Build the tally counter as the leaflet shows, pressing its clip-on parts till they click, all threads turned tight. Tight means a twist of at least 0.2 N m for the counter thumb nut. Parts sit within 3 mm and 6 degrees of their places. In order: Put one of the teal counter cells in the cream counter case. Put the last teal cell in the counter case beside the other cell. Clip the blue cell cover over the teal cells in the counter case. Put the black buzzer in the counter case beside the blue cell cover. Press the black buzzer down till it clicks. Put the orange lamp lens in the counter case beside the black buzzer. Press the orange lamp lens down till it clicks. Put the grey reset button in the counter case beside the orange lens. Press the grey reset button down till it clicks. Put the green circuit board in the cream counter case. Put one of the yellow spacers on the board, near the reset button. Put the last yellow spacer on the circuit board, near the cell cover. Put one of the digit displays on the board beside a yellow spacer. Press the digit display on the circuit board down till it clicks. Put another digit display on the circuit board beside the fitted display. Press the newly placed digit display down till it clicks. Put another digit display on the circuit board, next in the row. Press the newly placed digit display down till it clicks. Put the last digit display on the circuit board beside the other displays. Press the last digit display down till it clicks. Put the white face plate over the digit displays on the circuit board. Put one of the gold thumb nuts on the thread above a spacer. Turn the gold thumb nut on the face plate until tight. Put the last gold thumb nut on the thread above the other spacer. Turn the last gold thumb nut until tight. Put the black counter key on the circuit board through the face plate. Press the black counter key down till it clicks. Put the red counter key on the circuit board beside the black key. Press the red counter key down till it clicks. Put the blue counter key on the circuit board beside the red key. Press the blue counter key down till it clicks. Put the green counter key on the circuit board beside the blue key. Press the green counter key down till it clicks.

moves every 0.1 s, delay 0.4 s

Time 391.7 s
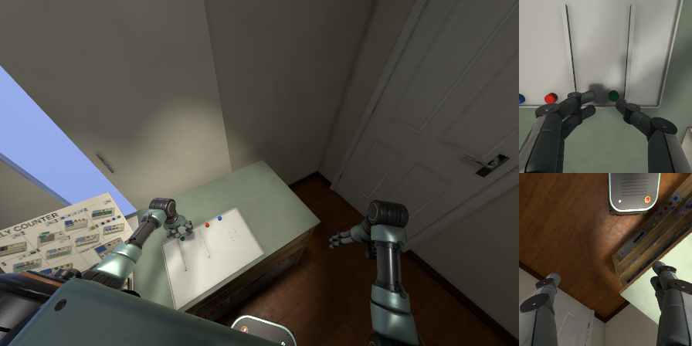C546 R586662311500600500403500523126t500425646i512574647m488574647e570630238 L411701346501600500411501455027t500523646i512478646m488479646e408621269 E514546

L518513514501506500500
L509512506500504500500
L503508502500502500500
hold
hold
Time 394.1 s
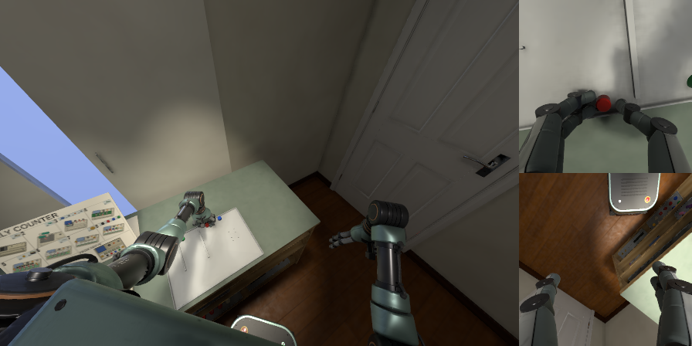C546 R586662311500600500403500523126t500425646i512574647m488574647e570630238 L428715361500600500405500470027t500523646i512478646m488479646e430619290 E514546

Lt500495500i500504500m500504500
Lt500495500i500504500m500504500
Lt500500499i500504500m500499500
Lt500498499i500501500m500501500
Lt500491497i500505498m500506498
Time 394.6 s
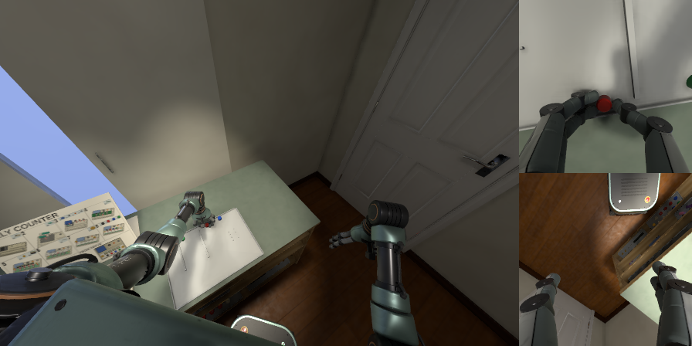C546 R586662311500600500403500523126t500425646i512574647m488574647e570630238 L427715361500600500405500470016t500517646i512484646m488483646e430619291 E514546

Lt500484494i500509496m500512496
Lt500480491i500514494m500515494
R500499499 Lm500515494
Lm500516494
hold
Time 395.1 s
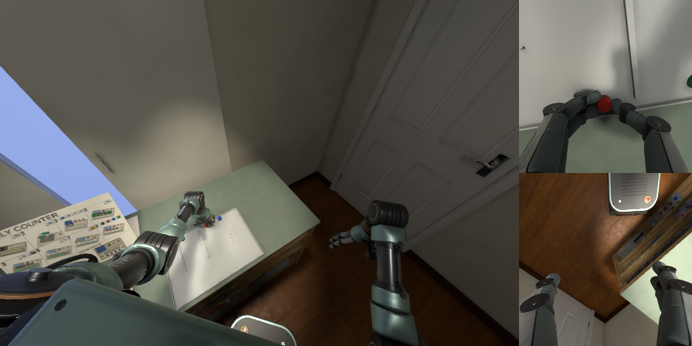C546 R586662311500600500403500523126t500425646i512574647m488574647e570630238 L428715361500600500405500470013t500515645i512486646m488484646e430619291 E514546

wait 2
L500499499
L500496499
L500491499
L500484499
L500477499
L500473498
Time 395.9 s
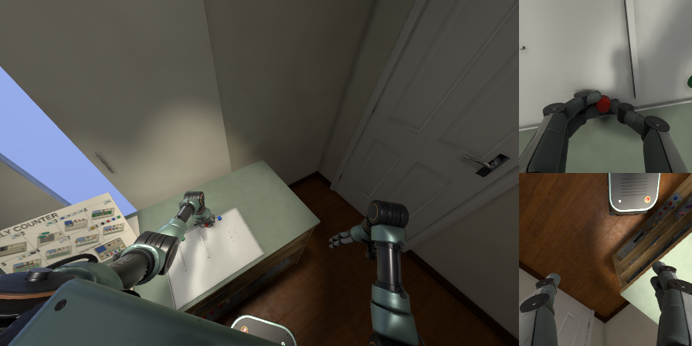C546 R586662311500600500403500523126t500425646i512574647m488574647e570630238 L428715361500600500405500470011t500514645i512486646m488484646e430619290 E514546

L500473499
L500480499
L500488499
L500494499
hold
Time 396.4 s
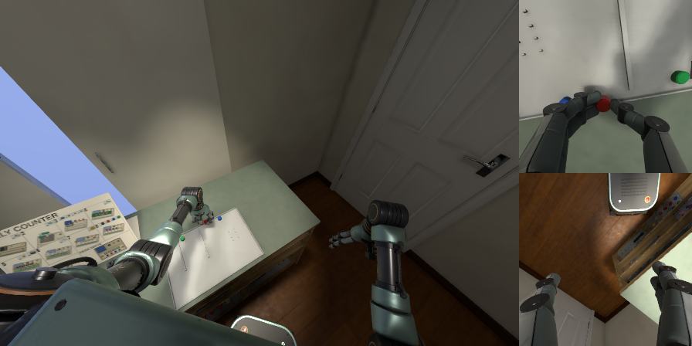C546 R586662311500600500403500523126t500425646i512574647m488574647e570630238 L428704361500600500405500470011t500514645i512486646m488484646e426621285 E514546

hold
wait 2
L494499493500498500500
L485499485500495500500
L472499473501491500500
L462499463501488500500
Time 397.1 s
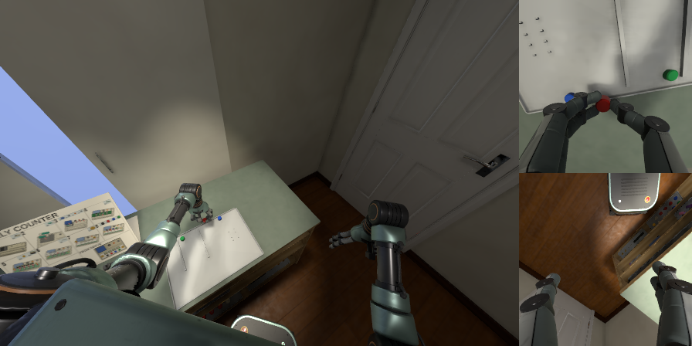C546 R586662311500600500403500523126t500425646i512574647m488574647e570630238 L428701361500600500405500470011t500514645i512486646m488484646e425622284 E514546

L455499456501487499500
L452499455500487499500
L452499454500487499500
L453499456500487499500
L453499455500487499500
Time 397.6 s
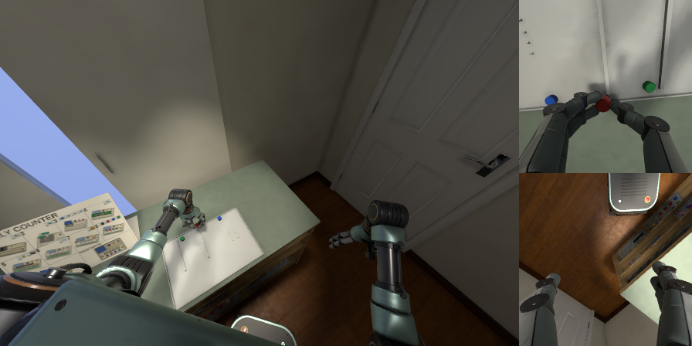C546 R586662311500600500403500523126t500425646i512574647m488574647e570630238 L415701349500600501410500457011t500514645i512486646m488484646e409622269 E514546

L453499455501487500500t500483493
L452499453501487500500
L452499453500486499500
L452499454500486499500
L453499455500487500500
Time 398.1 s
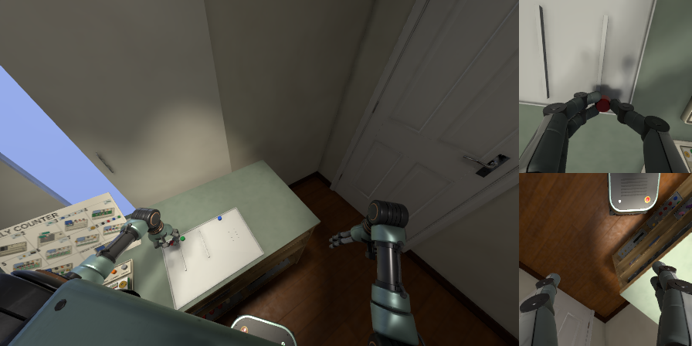C546 R586662311500600500403500523126t500425646i512574647m488574647e570630238 L391701326501600501422502437011t500514645i512486646m488484646e385607252 E514546

L454498455500487500500
L454498455501487500500
L453499455501487500500
L453499454501487500500
L457499458500486500500
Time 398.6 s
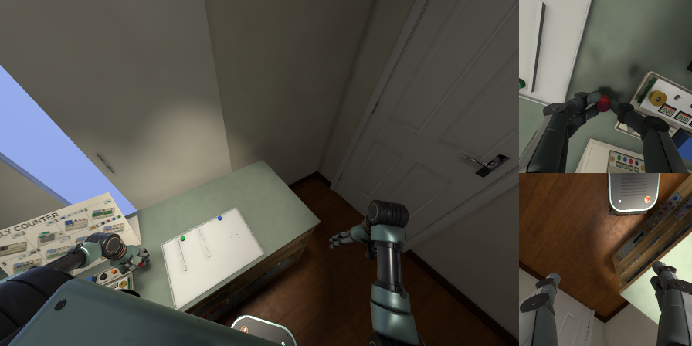C546 R586662312500600500403500523126t500425646i512574647m488574647e571630239 L366701303501600502439503421011t500514645i512486646m488484646e370584246 E514546

L465499465500487500500
L473500472501489500500
L480502479501491500500
L488504486500493500500
L494505493500496500500
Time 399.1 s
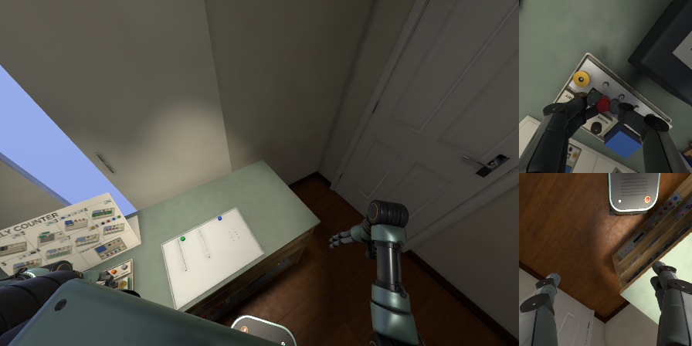C546 R586662312500600500403500523126t500425646i512574647m488574647e571630239 L343701281501600504460504409011t500514645i512486646m488484646e367576243 E514546

L499503497
hold
hold
hold
hold
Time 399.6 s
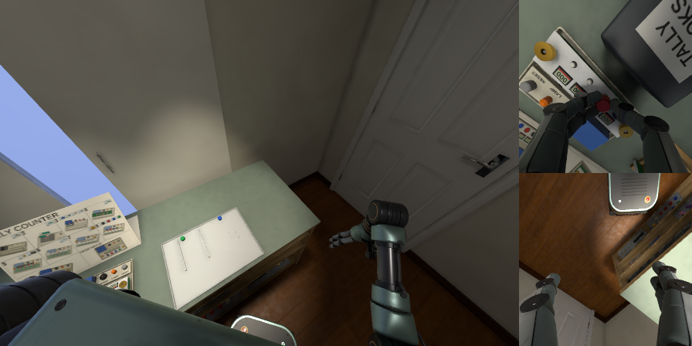C546 R586662312500600500403500523126t500425646i512574647m488574647e571630239 L335703274501600505471505404011t500514645i512486646m488484646e368580240 E514546

L501500500
L502501500500500499500
L502503500
L501504499
L501506500
L501506499
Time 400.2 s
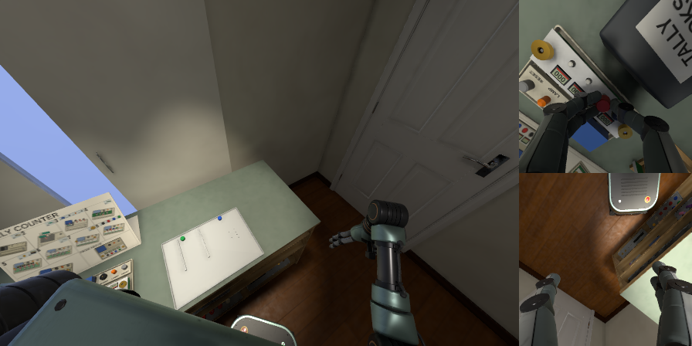C546 R586662312500600500403500523126t500425646i512574647m488574647e571630239 L335704274500600505471505404011t500514645i512486646m488484646e368580240 E514546

L500505499
L501503499
L501502499
hold
hold
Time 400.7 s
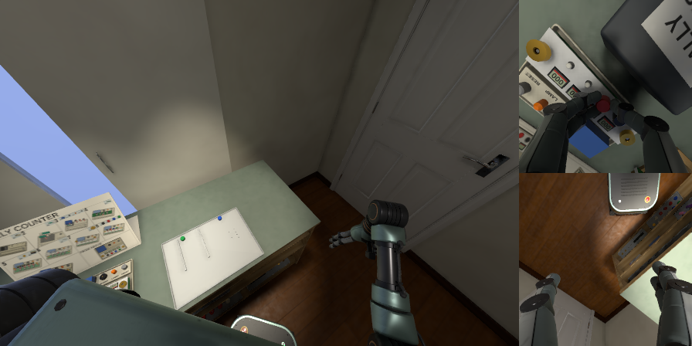C546 R586662312500600500403500523126t500425646i512574647m488574647e571630239 L335706274501600504471505404011t500514645i512487646m488484646e370585239 E514546

hold
hold
L501503499t500475486i500519491m500523489
L501505499t500471483i500523489m500526487
L501507500t500471483
L501509500m500526487
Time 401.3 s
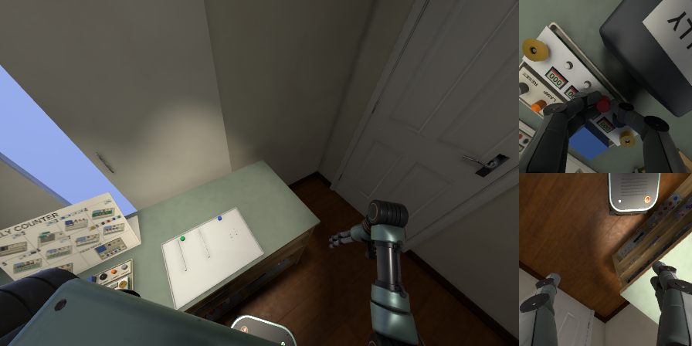C546 R586662312500600500403500523126t500425646i512574647m488574647e570630239 L335707274501600505471505404011t500514645i512487646m488485646e371586239 E514546

L501510500t500471482m500525488
L501512500
hold
hold
L500507500
